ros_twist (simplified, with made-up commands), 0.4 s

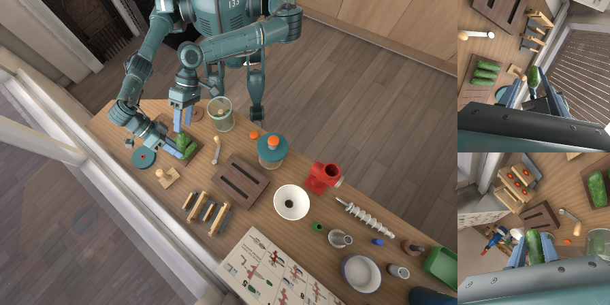R 674 -110 243, 28 57 -77, -73 -39 -56, 29. L 609 -79 314, 64 -26 -73, 70 -19 69, 53. Base. Camera 906 170 885, -33 -15 -93, -7 99 -14

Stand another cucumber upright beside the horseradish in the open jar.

right_twist: {linear: {x: 0.000, y: 0.000, z: 0.000}, angular: {x: 0.00, y: 0.00, z: 0.00}}
right_gripper: {position: 0.025}
left_twist: {linear: {x: 0.030, y: -0.008, z: -0.034}, angular: {x: -0.03, y: 0.00, z: 0.00}}
left_gripper: {position: 0.050}
cmd_vel: {linear: {x: 0.000, y: 0.000}, angular: {z: 0.000}}
